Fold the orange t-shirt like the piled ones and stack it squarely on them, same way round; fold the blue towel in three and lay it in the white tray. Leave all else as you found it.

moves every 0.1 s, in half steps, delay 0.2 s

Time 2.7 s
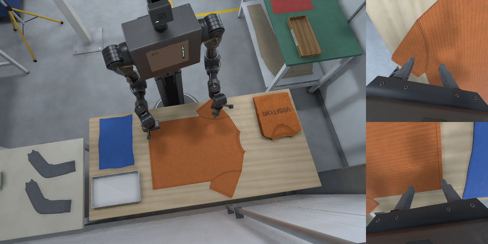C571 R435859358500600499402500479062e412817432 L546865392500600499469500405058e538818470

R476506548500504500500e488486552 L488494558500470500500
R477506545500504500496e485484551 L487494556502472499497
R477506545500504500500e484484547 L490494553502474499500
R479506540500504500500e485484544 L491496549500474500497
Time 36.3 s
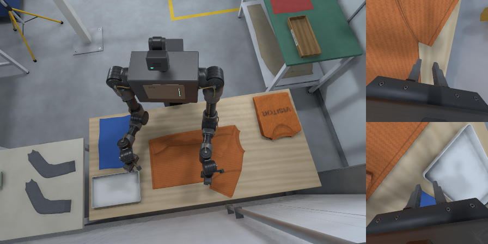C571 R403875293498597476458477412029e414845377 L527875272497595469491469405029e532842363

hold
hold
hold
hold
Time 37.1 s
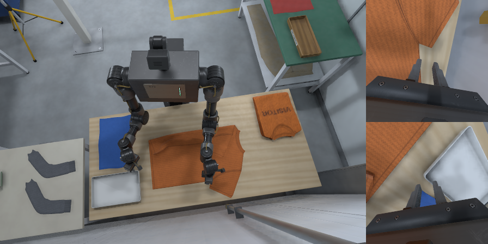C571 R404875293498597476458477412029e414844376 L528875272497595469491469405029e532842363

R524504478507486502500 L528504485507494502500
R531506475507484502504 L536508482509494501500
R534506472507482502500 L540508480511494500500
R533508470509480501500 L542508480511492500500
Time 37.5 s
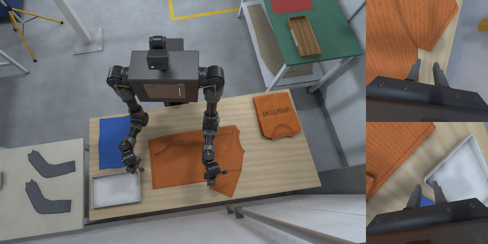C571 R409876289499598480466480408033e414843371 L533876269497596474495474404032e533840358

R535508469509480501500 L543506479511492500503
R535506467509480501500 L545506478511492500504
R535506469507480502500 L544506481510492498500
R535506469507480502504 L543506479510492498500
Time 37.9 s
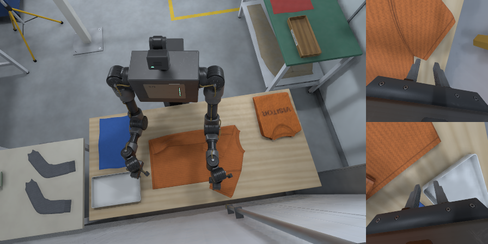C571 R415877283500599486479486403033e414840363 L541877265498598481500481402036e535836351

R535508469509480501500 L543506479511492500500
R535506467509480501505 L543506479511492500500
R535506469509480501500 L543508479511492500500
R533506470507480502500 L542506480511492500503
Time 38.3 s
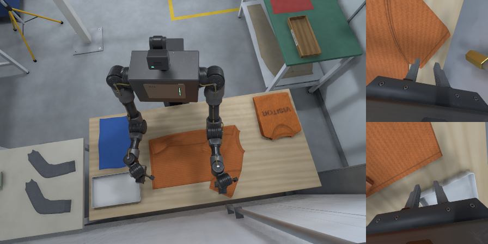C571 R422879277500600492493492401038e414835354 L550879261500599489505489401036e539831343

R533506470507480502500 L540504480511492500500
R530506471507482502500 L538504483511494500504
R527504477506486500500 L532504483508494499500
R521504481504488500500 L527504487506496500500
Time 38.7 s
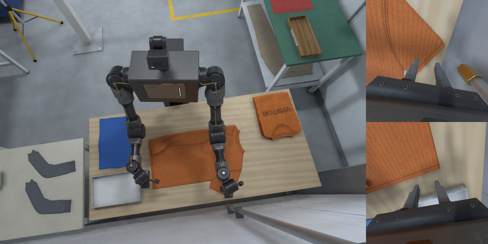C571 R429880271500600497506497400038e413829345 L558880257500600496510496401040e542824334

R515502488502492499500 L518502491504496500500
R508500493502496499500 L511500496
R504500499502498499500 L504500499
hold
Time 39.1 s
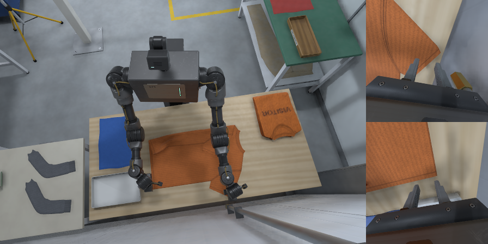C571 R432881268500600500512500401038e414826340 L562881255499600500513500401040e544820329

L500500500
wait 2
R500504500 L500504500
R500518500e500518500 L500518500e500518500
R500534500e500536500 L500534500e500536500
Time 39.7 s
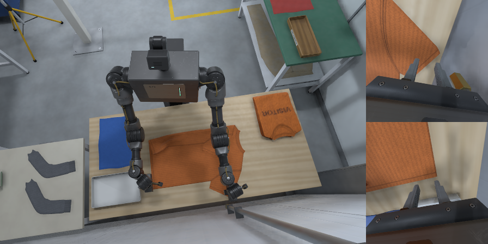C571 R432881268500600500513500401038e414825340 L563881255500600500513500401040e544819329

R500544500e502548499 L500542500e501548502
R501538497e502540499 L499536498e502540499
R500522500e500526500 L500524500e500526500
hold
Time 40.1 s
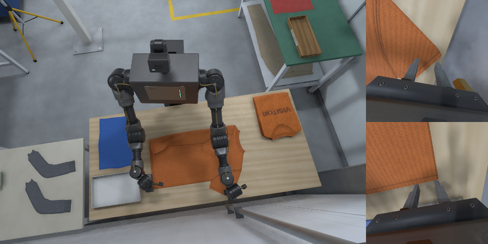C571 R432889268500600500513500401038e414833339 L562888255500600500513500401040e544827329

hold
R500500500
hold
hold
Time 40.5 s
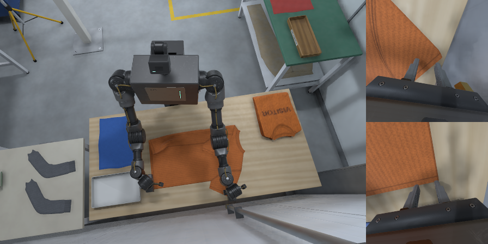C571 R432889268500600500513500401038e414834339 L563889255500600500513500401040e544828329

R500502500
R503502501 L503502501
R506504500 L505504502
R507508497 L508508503
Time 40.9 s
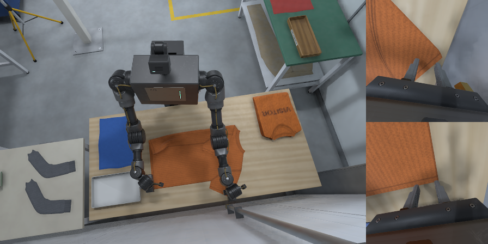C571 R433890268500600500513500401038e414834339 L563890255500600500513500401040e544828329

R507510497 L508508503
R506508498 L507510502
R506508500 L507508502
R504510499 L505508502
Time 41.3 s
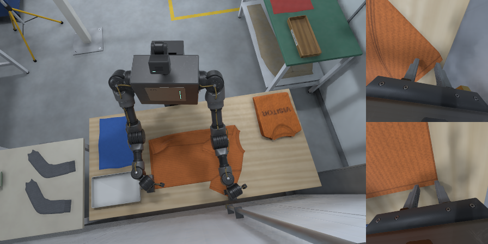C571 R434891267500600500513500401038e414833339 L564891255499600500513500401040e545828329

R504510499 L504508500
R502510499 L503510501
R502510499 L502510499
R500510500 L500510500
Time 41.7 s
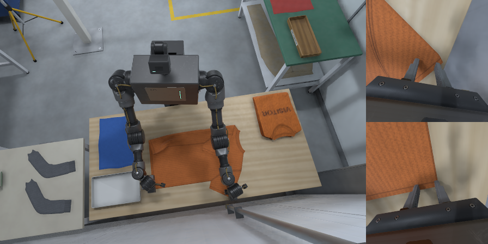C571 R435893267500600500513500401038e413833338 L565893255500600500513500401040e545828329

R500508500 L498508501
R498510501 L498510501
R500510500 L500510500
R500512500 L500510500
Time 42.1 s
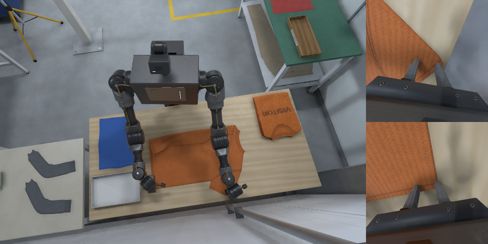C571 R435895267500600500513500401038e413833338 L565895256500600500513500401040e545828329

R500510500 L500510500
R500510500 L500510500
R500500500 L500500500
hold
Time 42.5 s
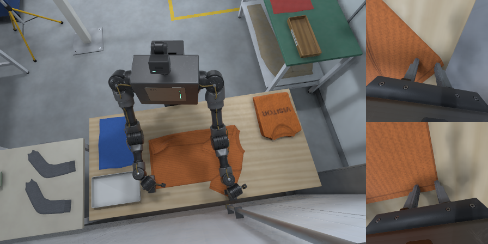C571 R435897267500600500513500401038e412832337 L565896255500600499513500401040e545827328

hold
hold
hold
hold
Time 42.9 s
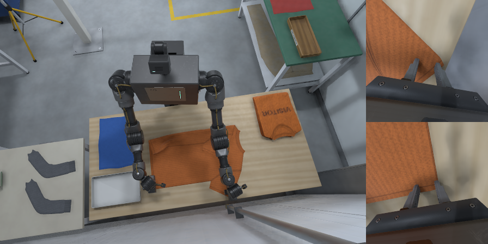C571 R435896267500600500513500401038e412832337 L565896255500600500513500401040e545827328

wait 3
R500502500 L500502500
R500504500 L500504500
R500506500 L500506500
hold
hold
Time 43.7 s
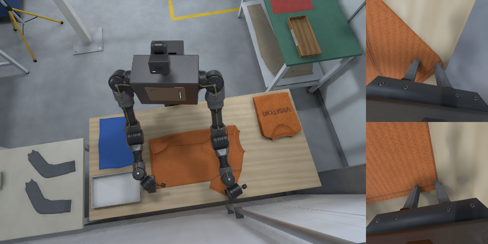C571 R435897267500600500513500401038e412832337 L565896255500600500513500401040e545827328

R501506502500500500497 L500506500502500499496
L499506503
R500506504500500500493 L500506504500500500490
R500506504 L500508504
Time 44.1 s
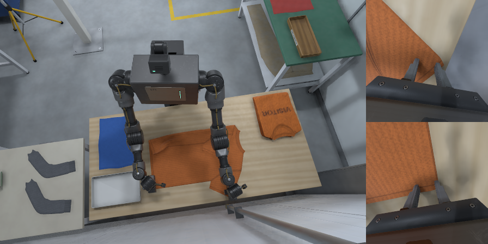C571 R435897267500600500513500401035e412832337 L565896255500600500513500401040e545827328

R500506504500500500495 L500508504500500500496
R500506506 L498508507
R500508506500500500496 L498508507502500499496
L498506507
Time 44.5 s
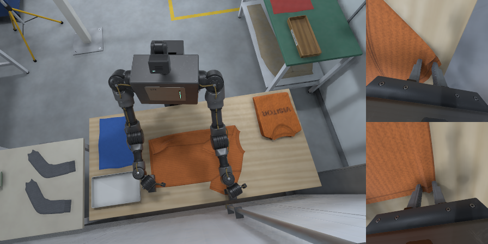C571 R435897268500600500513500401026e412833338 L565897256500600499513499401026e545828329

R500508506500500500495 L500508506500500500495
R498506507 L498508507
R498508507500500500496 L498508507500500500495
L498508507
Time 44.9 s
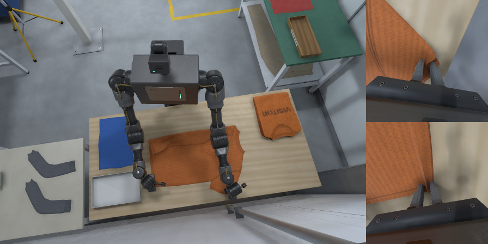C571 R435897269500600499513500401017e412834339 L565897257500600499513499401018e544830331

R500506504502500499496 L500508506502500499496
R500506506 L500508506
R500508506500500500497 L500508506503500501497
R498508507 L499508509
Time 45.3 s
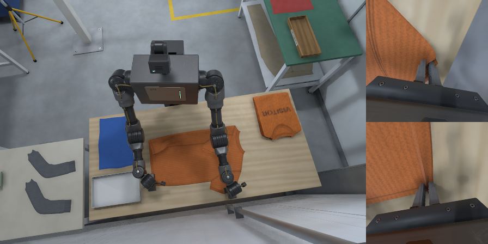C571 R435897270500600500513500401010e412835340 L565897258500600499513499401009e544831332

R498508507 L499508509
R498506507 L499508509
R498508507
L500508506500500500490
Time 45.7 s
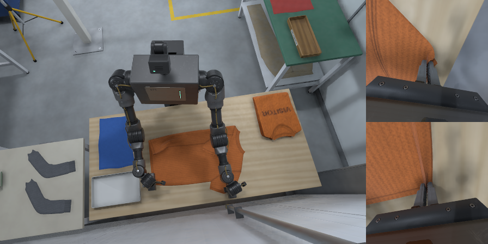C571 R434897270500600499513499401006e412836341 L564897259500600500513500401005e544831333

L500508504
R500506504
hold
hold
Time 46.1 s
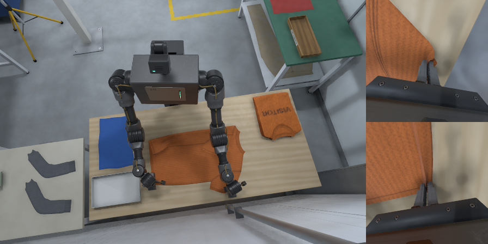C571 R434897271500600499513499401006e412836342 L564897260500600499513499401004e544832333

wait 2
Re505506509
Re508510516
R501506502502500499490e509512518
Re508512516
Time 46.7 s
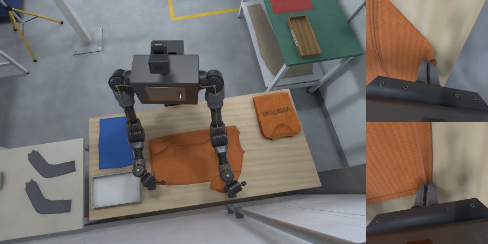C571 R434897271500600499513499401006e413837343 L564897260500600499513499401004e544832333

hold
R500504500 L499504503
R498502501 L500500504
R499498503 L498494507
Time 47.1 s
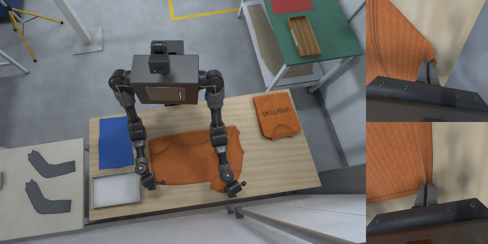C571 R434897271500600500513500401004e415838345 L564896260500600499513499401004e544832334

R500496504498500501500 L499488509
R500494504 L500482511497500499500
R500492504 L499476515
R498488505497500499500 L496472519497500499500
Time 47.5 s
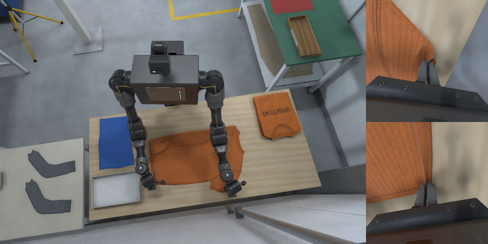C571 R434896271500600499513500401004e415839346 L564895261500600499513499401004e544834336

R499486509 L496468523496500500500
R498484511 L497464527496500500500
R498484511498500501500 L496462534496500500500
R499484513496500500500 L495462538494500500500
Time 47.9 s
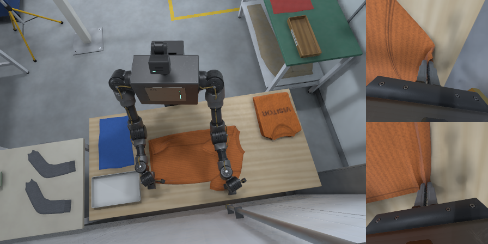C571 R434894273500600498513498401004e415841348 L564889265501600496513496401004e546839342

R499484513 L494464541494500500500
R497486514496500500500 L495464543493500498500
R497486514 L494466545493500498500
R498486516496500500500 L493468550491500499500
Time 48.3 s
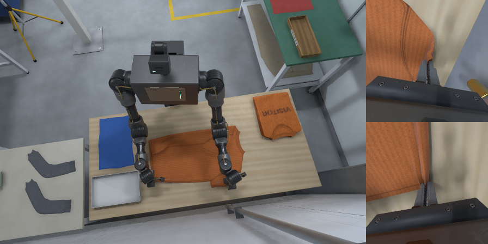C571 R434890275501600496513496401004e416843352 L563881272501600492513491401004e548844351

R498486518496500500500 L493470550491500499500
R496488519494500500500 L494472552489500500500
R496490517494500500500 L495476553489500500500
R496492519496500500500 L493480554487500499500
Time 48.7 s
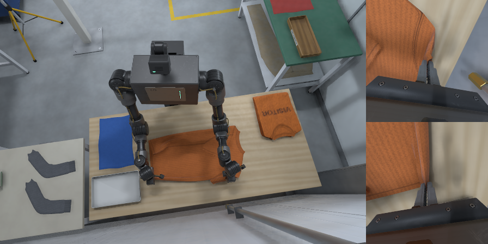C571 R433888278501600493513493401004e416845357 L562875282502599485513485402004e551849362

R496492519495500498500 L494482556489500498500
R499494520495500498500e494514528 L494486556489500498500
R496494519494500500500e490514530 L494488558491500499500
R496496519494500500500e491512527 L492494559494500500500
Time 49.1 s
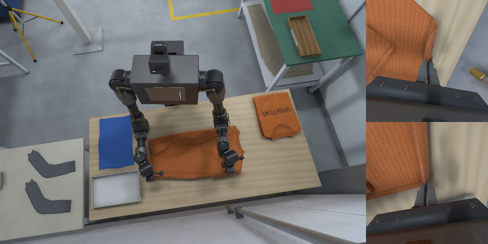C571 R433886282502599489513489401004e416848362 L560871293503597477512477404004e553852374

R496496519 L492496557496500500500
R497498520496500500500 L492500557496500500500
R497500520496500500500 L494502556
R497502520496500500500 L494506558497500499500
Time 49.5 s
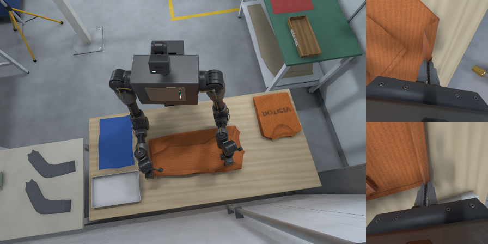C571 R432885286502599486513486402004e415850367 L559869304503596472512472405004e554854387

R498502518496500500500 L492508557
R496504519496500500500 L493512554497500499500
R496504517496500500500 L492516552
R498506516496500500500 L494520552
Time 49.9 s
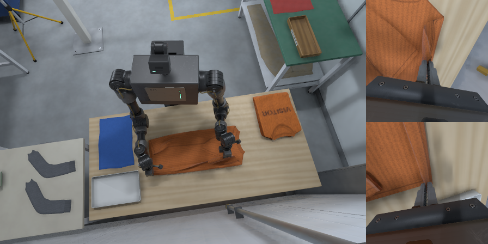C571 R432885290502598482513482402004e414852372 L558871315504595470512470405004e553855400

R498506516496500500500 L494522552
R498508516496500500500 L493524550
R498508516496500500500 L493526548
R497508514496500500500 L493528543
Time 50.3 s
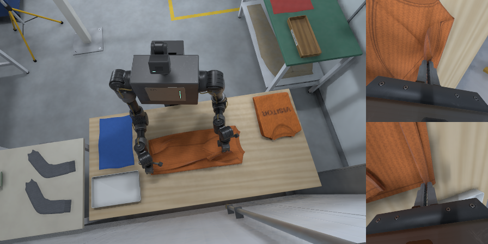C571 R431886293502598480512479403004e412853377 L556875325504595470512469406004e550854412

R497510514 L494530541503500501500
R499512513497500499500 L495532538504498500500
R500512511497500499500 L497532536504498500500
R500510511496500500500 L499530530504500500500
